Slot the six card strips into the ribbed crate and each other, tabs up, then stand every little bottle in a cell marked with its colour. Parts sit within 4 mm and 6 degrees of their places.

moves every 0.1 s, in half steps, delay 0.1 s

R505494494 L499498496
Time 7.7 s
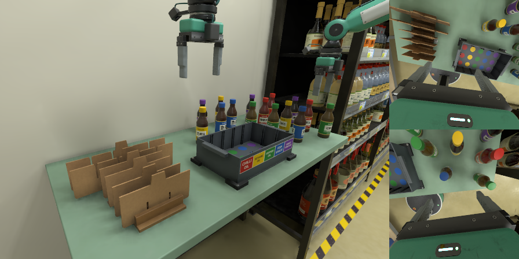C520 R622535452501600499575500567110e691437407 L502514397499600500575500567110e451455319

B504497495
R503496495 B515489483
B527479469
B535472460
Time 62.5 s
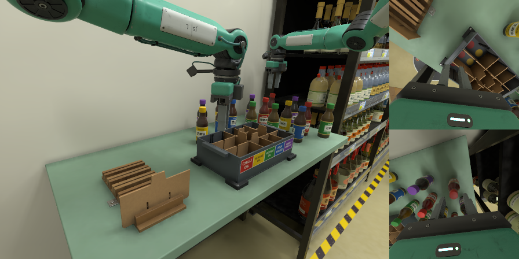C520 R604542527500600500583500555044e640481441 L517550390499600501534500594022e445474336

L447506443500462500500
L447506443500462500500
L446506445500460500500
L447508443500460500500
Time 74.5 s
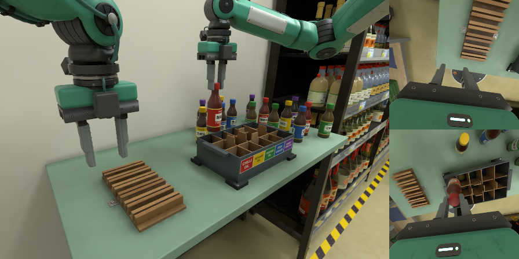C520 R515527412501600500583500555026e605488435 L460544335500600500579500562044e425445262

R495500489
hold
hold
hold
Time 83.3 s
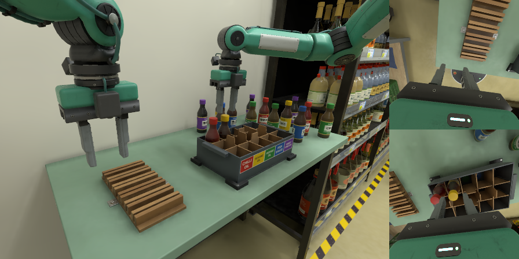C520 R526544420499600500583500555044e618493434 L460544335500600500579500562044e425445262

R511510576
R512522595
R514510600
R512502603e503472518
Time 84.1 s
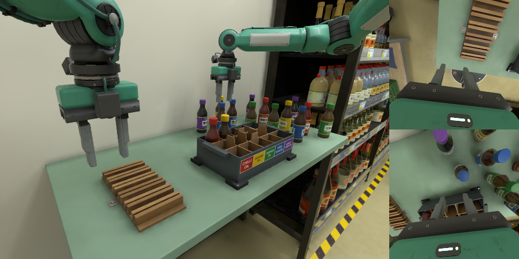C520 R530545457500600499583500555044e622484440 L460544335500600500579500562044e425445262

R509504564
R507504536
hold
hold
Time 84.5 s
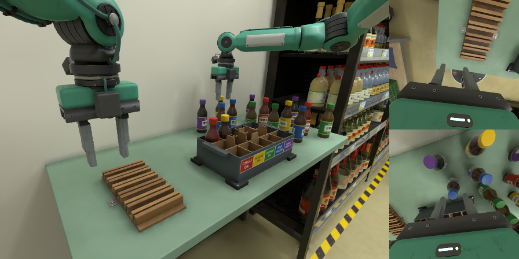C520 R531546469500600499583501555044e620482441 L460544335500600500579500562044e425445262

hold
R499518496
R497538497
R499544496
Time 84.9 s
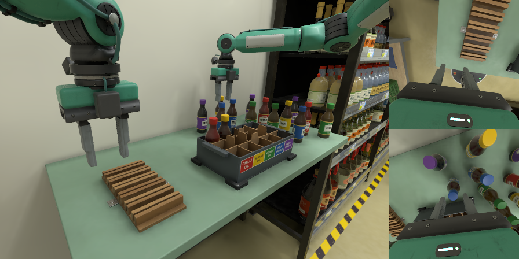C520 R531549468500600500583500555044e620483441 L460544335500600500579500562044e425445262

R501532498
R501516498
hold
R502498499
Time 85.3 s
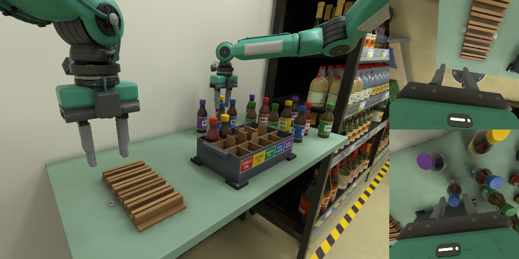C520 R530555468500600500583500555044e618485439 L460544335500600500579500562044e425445262

R504498499500500500473
hold
R502498499
hold
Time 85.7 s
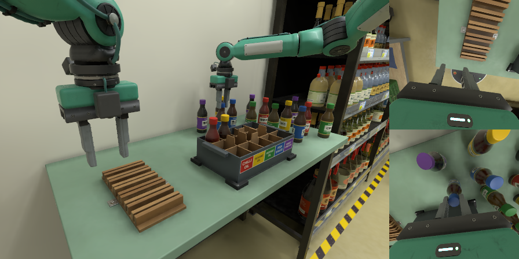C520 R530555468500600500583500555026e618485439 L460544335500600500579500562044e425445262

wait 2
R506474492
R513448481e519482513
R522422468e534474517
R530410455e541474517
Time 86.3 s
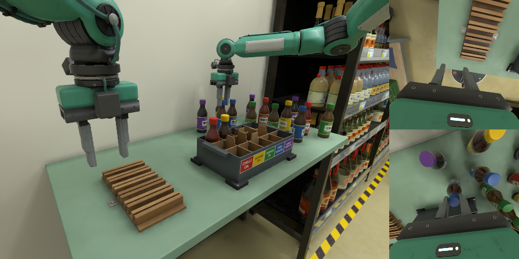C520 R531550467500600500583500555026e620484440 L460544335500600500579500562044e425445262

R534406446e541476513
R537410443e541478511
R540422433e542482506
R546438423
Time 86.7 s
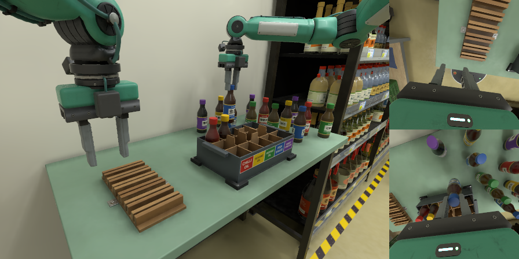C520 R538532457500600500583500555026e630479443 L460544335500600500579500562044e425445262

R553460413
R556476410
R555480412
R549480420
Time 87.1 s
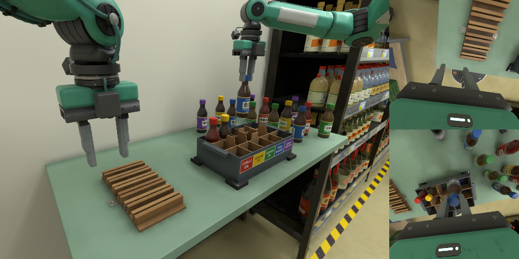C520 R548523440500600500583500555026e640478442 L460544335500600500579500562044e425445262

R540500433
R532520446
R520522469
hold
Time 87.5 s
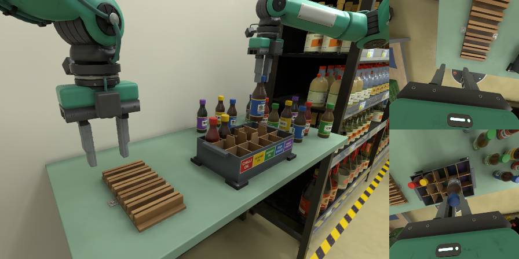C520 R556523426500600500583500555026e647480440 L460544335500600500579500562044e424445262

hold
hold
R503508495
R504524493e501504498
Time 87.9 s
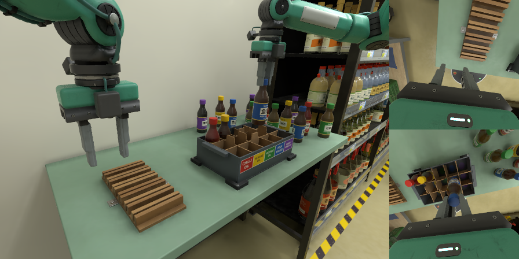C520 R557525425500600500583500555026e648481439 L460544335500600500579500562044e424445262

R505548494
R502562499
R502574499
R502574499
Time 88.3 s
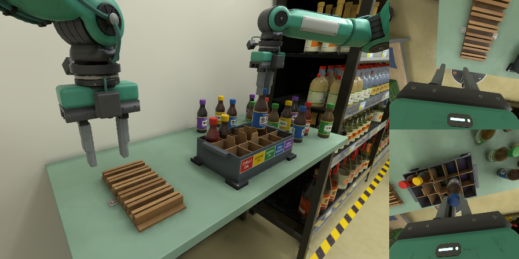C520 R557534425500600500583500555026e649483438 L460544335500600500579500562044e425445262

R503574497
R501568498
R503550497
R502530499500500500518
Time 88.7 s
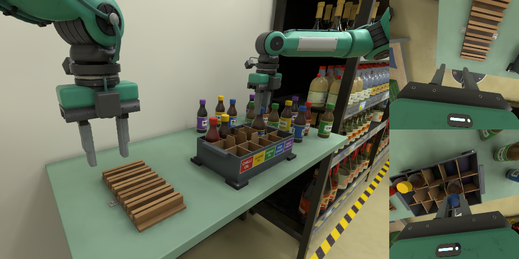C520 R557550424500600500583500556026e649489434 L460544335500600500579500562044e425445262

R502510499
hold
hold
hold
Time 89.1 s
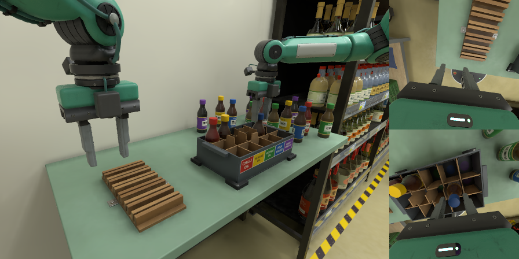C520 R557554424500600500583500556044e649490433 L460544335500600500579500562044e425445262

hold
R502472499
R502444501e501478516
R504424513e503466522
R509428529
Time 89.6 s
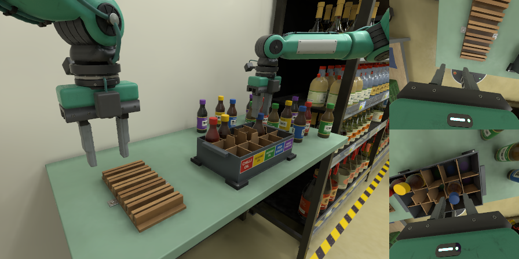C520 R557548425500600500583500555044e649488434 L460544335500600500579500562044e425445262

R512472553
R514520573
R519532590
R520516601
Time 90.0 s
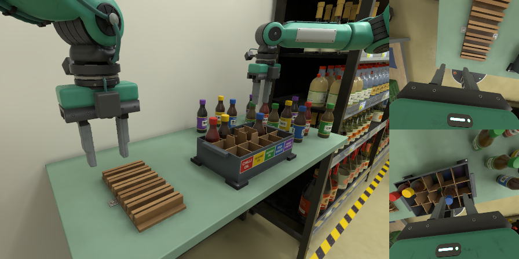C520 R558542435500600500583500556044e651483437 L460544335500600500579500562044e424445262

R521504604
R521500604
R521500604502500499500
R518502601
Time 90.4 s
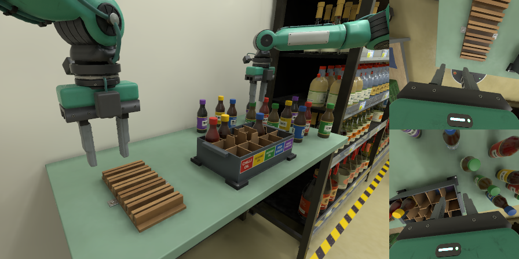C520 R562545456500600499583500556044e653480438 L460544335500600500579500562044e424445262

R515504585
R513504565
R509502537
hold
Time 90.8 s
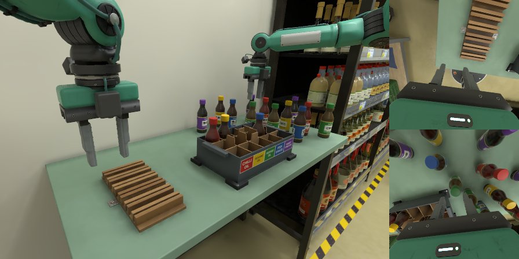C520 R565546474500600499583500556044e650478440 L460544335500600500579500562044e425445262

hold
hold
hold
hold
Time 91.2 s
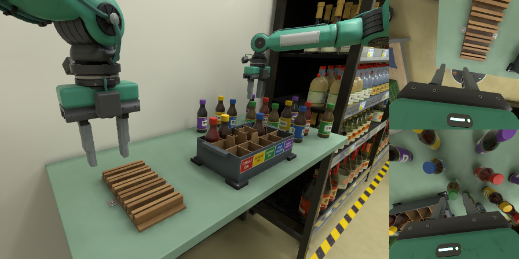C520 R565546476500600500583500556044e650478440 L460544335500600500579500562044e425445262

R499520496e490502503
R498540492
R498542492
R501532496
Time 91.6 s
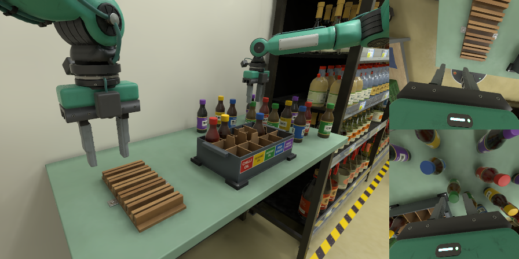C520 R565551476500600500583500556044e649478440 L460544335500600500579500562044e425445262

R501516498
hold
hold
R502498499500500500473
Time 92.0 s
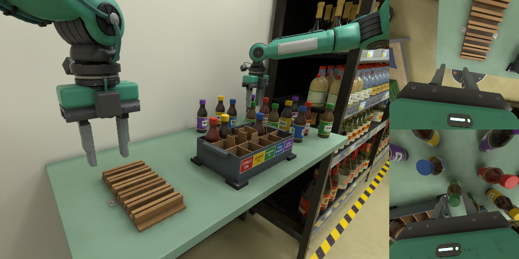C520 R565555475500600500583500556044e648480439 L460544335500600500579500562044e425445262

R502500499
hold
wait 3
R498472492
R493440485
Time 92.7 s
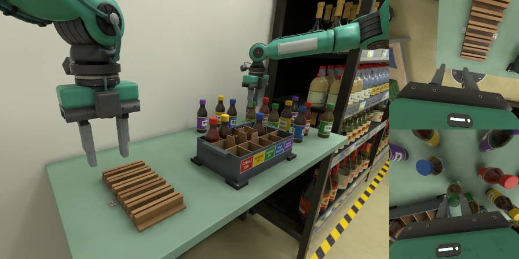C520 R565555475500600500583500556026e648480439 L460544335500600500579500562044e425445262

R487408477
R481394466
R476390455
R471400446
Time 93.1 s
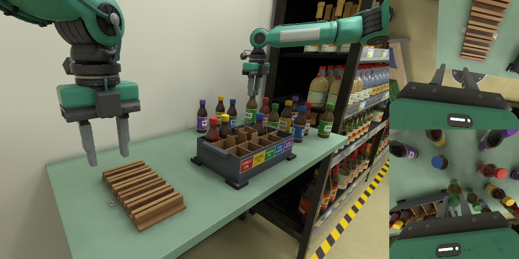C520 R562539471500600500583500556026e650476441 L460544335500600500579500562044e425445262

R460428429e476488511
R449456413e463502509
R443480402e453516504
R443490400e446524500
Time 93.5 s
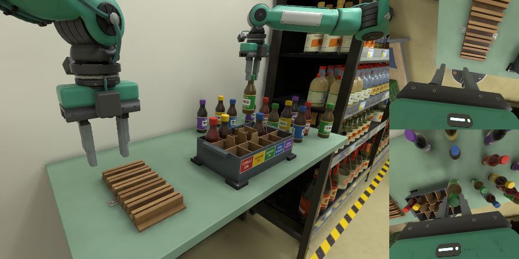C520 R554524457501600500583500555026e646473444 L460544335500600500579500562044e425445262

R444496398e441526497
R444498400
R450498413
R462498430
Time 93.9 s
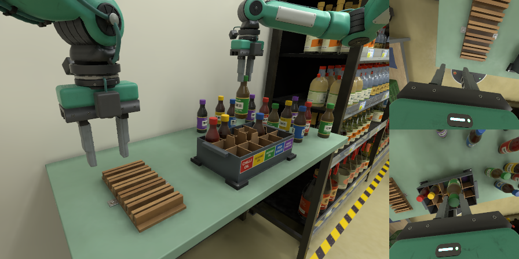C520 R542523437501600500583499555026e634479443 L460544335500600500579500562044e425445262

R481498460
R495496485
hold
hold
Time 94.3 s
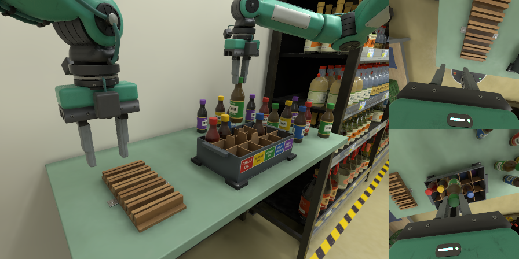C520 R537524427501600500583500555026e628482442 L460544335500600500579500562044e425445262

hold
hold
R504526499501500502500
R504556499
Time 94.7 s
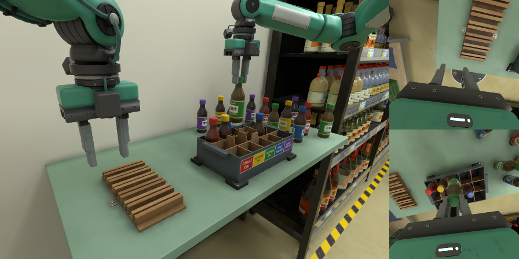C520 R537523427500600500583500556026e628482442 L460544335500600500579500562044e425445262

R506582498
R504592501
R502598499e502530480
R501594498e499526482
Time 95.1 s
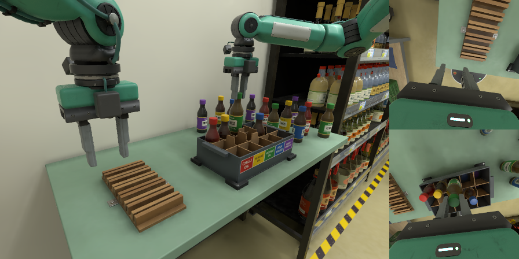C520 R537539427500600500583500556026e630487438 L460544335500600500579500562044e425445262

R501564498
R504534499500500500518
hold
hold
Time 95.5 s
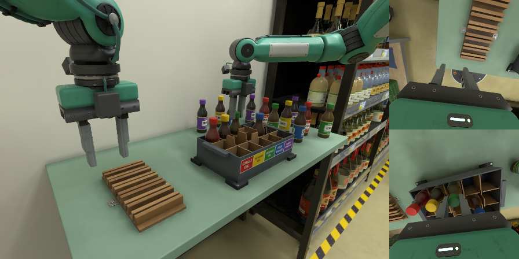C520 R537553427500600500583500556028e630491435 L460544335500600500579500562044e425445262

hold
hold
hold
R502474499
R502446501
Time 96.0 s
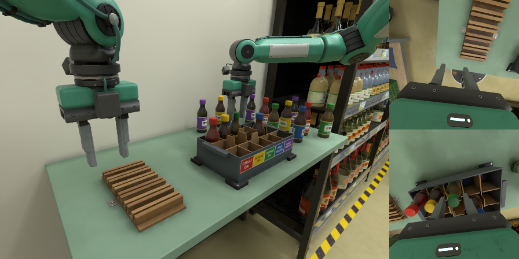C520 R537554427500600500583500556044e630492435 L460544335500600500579500562044e425445262

R503424511
R508426525
R511468549
R513518571
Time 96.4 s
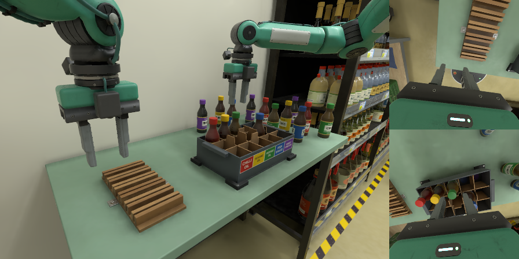C520 R538540431499600500583500556044e630487438 L460544335500600500579500562044e425445262

R517532589
R517516597
R516502602
R516500602e496476516
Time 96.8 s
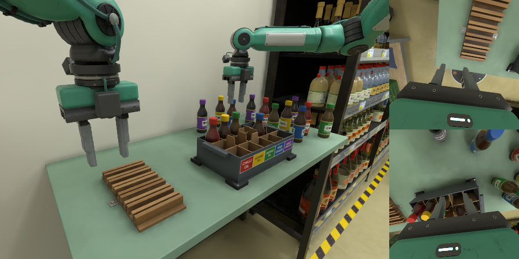C520 R540545450500600500583500556044e633485440 L460544335500600500579500562044e424445262

R518500601e492476515
R518500601e485480513
R516502602e478482511
R515502598
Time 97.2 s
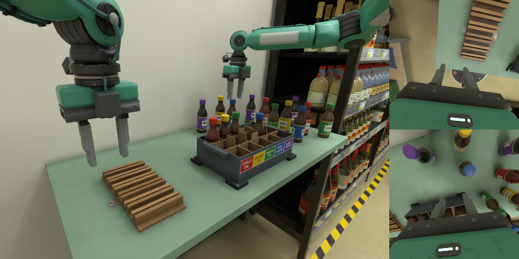C520 R543545471500600499583500556044e632480442 L460544335500600500579500562044e425445262

R515502583
R513504563
R507502536
hold
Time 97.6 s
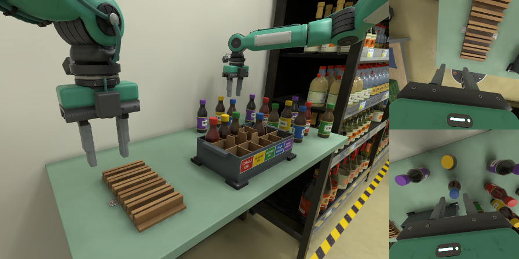C520 R545546487500600499583501555044e627477444 L460544335500600500579500562044e425445262

hold
hold
R502520493
R503538489
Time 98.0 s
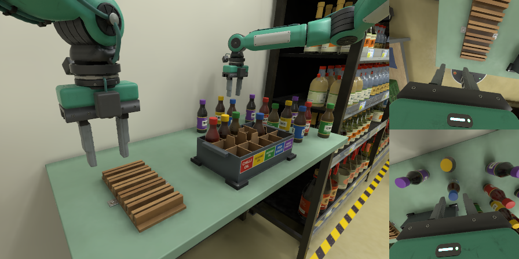C520 R545546488500600500583500555044e627477444 L460544335500600500579500562044e425445262

R503542489
R501530496
R501518498
hold
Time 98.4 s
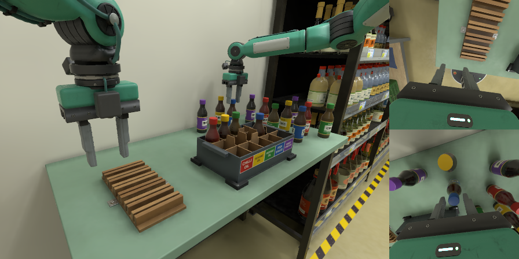C520 R545554486500600500583500556044e626480442 L460544335500600500579500562044e425445262

hold
R502496499500500500473
R502498499
hold
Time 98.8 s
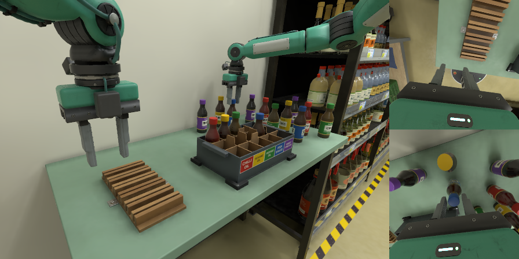C520 R545555486500600500583500556028e626481442 L460544335500600500579500562044e425445262

hold
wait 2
R503478489
R503456474
R504436453
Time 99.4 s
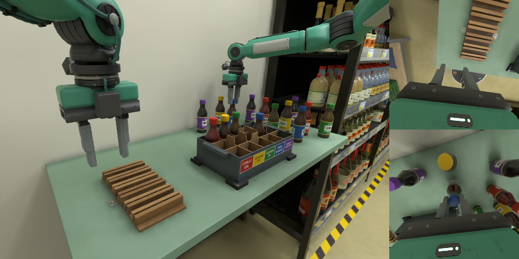C520 R545554486500600500583500556026e626481442 L460544335500600500579500562044e425445262

R505428434e536482508
R506426423e536480508
R505426421
R504432417
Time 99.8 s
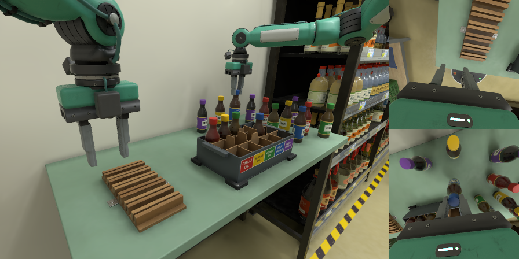C520 R546540474500600500583500556026e634477444 L460544335500600500579500562044e425445262

R504436417
R505442413
R506448408
R506456402
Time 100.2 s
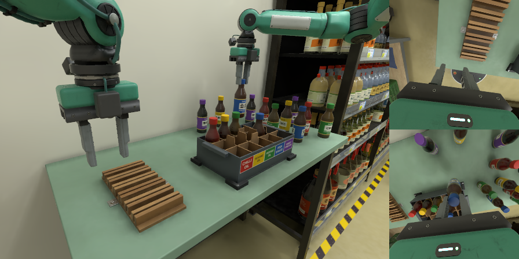C520 R547527457500600500583500556026e639475444 L460544335500600500579500562044e425445262

R506466404
R504490424
R503510449
R503514474
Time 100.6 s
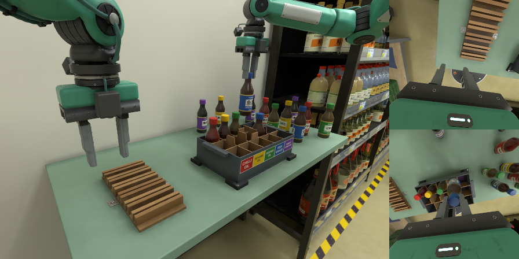C520 R548521439500600500583500556026e640477443 L460544335500600500579500562044e425445262

hold
R502498499
hold
R502498499
R505508496e502496501
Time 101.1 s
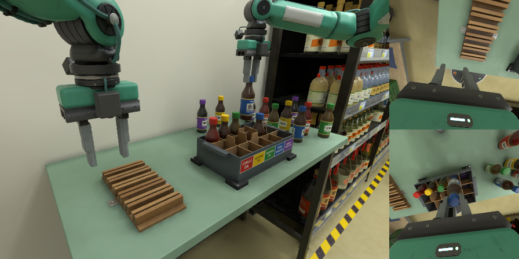C520 R548524436500600500583500556026e640478442 L460544335500600500579500562044e425445262

R506522494
R505546496
R503566497
R504578499
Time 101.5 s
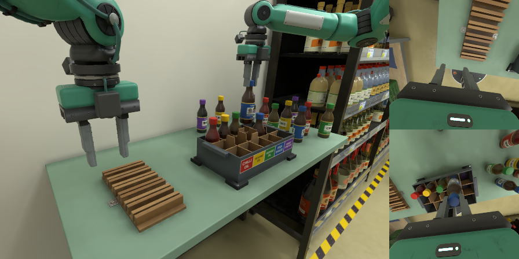C520 R548529435500600500583500556026e641479442 L460544335500600500579500562044e425445262

R502578499
R501578498
R501574498
R503552497
